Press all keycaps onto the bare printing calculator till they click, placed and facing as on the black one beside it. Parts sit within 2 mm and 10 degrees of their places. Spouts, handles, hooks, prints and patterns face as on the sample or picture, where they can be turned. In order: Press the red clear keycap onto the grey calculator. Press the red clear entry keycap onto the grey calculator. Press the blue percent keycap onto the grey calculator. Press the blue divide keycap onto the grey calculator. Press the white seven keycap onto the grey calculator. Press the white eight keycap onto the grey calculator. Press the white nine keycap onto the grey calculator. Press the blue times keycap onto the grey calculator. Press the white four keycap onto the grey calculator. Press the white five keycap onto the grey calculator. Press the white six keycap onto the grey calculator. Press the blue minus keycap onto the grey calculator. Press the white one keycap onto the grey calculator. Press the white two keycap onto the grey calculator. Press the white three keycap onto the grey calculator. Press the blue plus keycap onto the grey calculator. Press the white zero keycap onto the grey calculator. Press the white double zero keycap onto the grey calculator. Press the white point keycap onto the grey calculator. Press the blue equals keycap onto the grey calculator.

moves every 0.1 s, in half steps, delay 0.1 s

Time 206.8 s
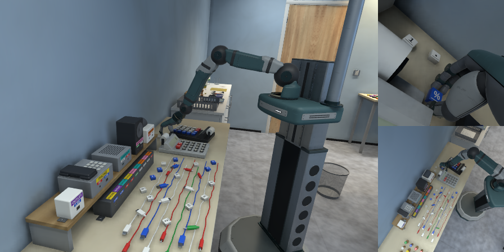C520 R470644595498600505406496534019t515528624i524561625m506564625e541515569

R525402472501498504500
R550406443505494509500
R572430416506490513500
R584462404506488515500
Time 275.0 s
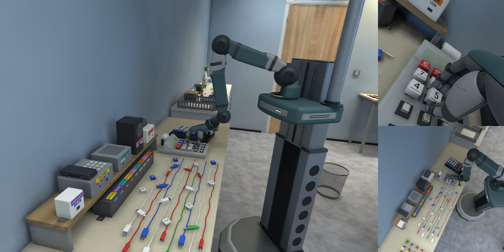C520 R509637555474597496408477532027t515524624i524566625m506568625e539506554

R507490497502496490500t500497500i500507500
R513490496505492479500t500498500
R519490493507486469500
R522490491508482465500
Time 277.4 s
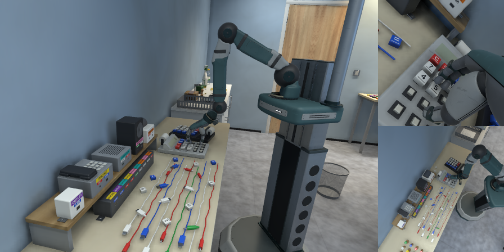C520 R514632551500600500401500517046t515517624i524577626m506578625e546491549

R458494420500476500500
R449500403502472500500
R444502394502472502500
R443500390500472502500
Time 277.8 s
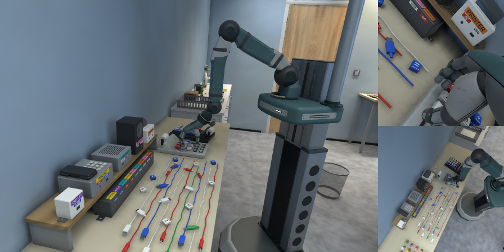C520 R504631533500600501400500497048t515515624i524578626m506578625e545491537

R445500390500474502500
R445500390500474502500
R445500390502476502500
R443500390500478502500
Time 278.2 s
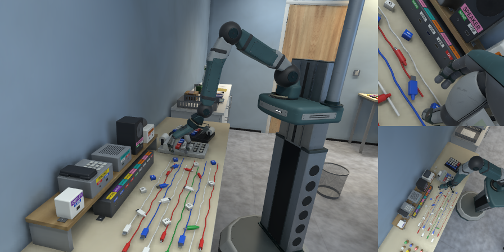C520 R491631510498600502402499478048t515515624i524578626m506578625e544494523

R445500390500478502500
R445500390500480502500
R447500390500482502500
R446500392500482502500
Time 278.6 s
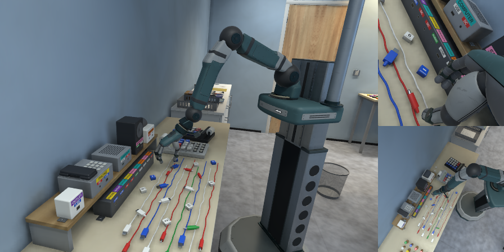C520 R479632487497600502407498464048t515515624i524578626m506578625e544501512

R444500392500482502500
R444500392500484502500
R448506396499486504500
R457528414499488504500
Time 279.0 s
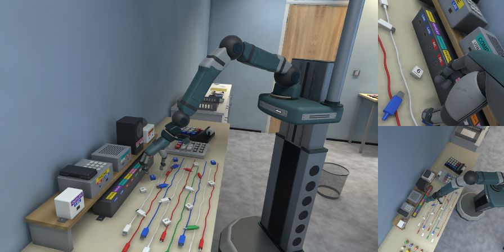C520 R467632464496600503412498453048t515515624i524578626m506578625e543511503

R468548436500492502500
R481550465
R494538487
R498520498500500502500
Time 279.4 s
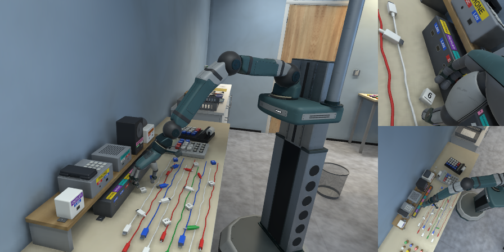C520 R463641455495600503414497449047t515515624i524578626m507576625e542525499

R498510502m500503500
R497506504
Rm499503500
R497506504t500505500i500494500m499496500
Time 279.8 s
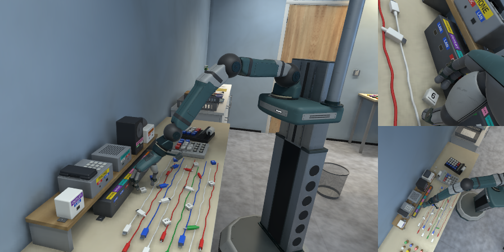C520 R463642455494600503414496449047t515515624i524578626m507577625e542525499

R493512503
R489520504t500505500i500494500m500495500
R487524506t500504500i500494500m500495500
R489522506t500504500i500494500m499496500
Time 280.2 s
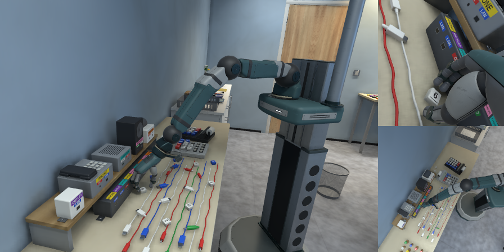C520 R462645455494600503414496448034t515520624i524571626m508569625e542529499

R491516505t500504500i500494500m499496501
R491508505t500504500i500494500m499496501
Rt500505500i500494500m499496501
Rt500505500i500494500m499495500
